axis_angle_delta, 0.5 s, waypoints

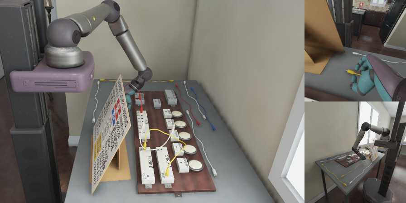R 266 185 838, -6 -49 -87, -99 11 1, 9, tips 18 30 106, 18 64 108, 6 44 74, -10 40 66, -21 39 60. Base. Camera 259 -981 1510, 12 88 -46, 99 -11 6

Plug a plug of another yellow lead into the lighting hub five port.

position: -2.1 -1.2 -3.3; rotation: -0.92 0.08 0.39 2.9; gripper: 0.9; thumb: 0.0 0.0 0.0; index: 0.1 0.0 0.0; middle: 0.0 0.0 0.0; ring: 0.0 0.0 0.0; little: 0.0 0.0 0.0
base: 0.0 0.0 0.0
